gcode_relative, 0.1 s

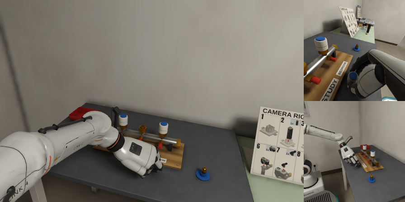R 516 -191 33, 41 -9 -91, -21 -98 0, 31, tips 22 40 176, 34 93 178, 9 93 177, -14 62 79, -32 59 72. Base. Camera -55 -201 595, 90 0 -44, 4 -100 8

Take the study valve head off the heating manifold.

G91 G1 X0.2 Y-0.2 Z0.5 A0.0 B0.0 C0.0 S32.6
M100 (thumb) 0.5 -1.0 0.1
M100 (index) 0.4 1.3 0.1
M100 (middle) 0.1 1.2 -0.3
M100 (little) -1.3 0.1 0.2
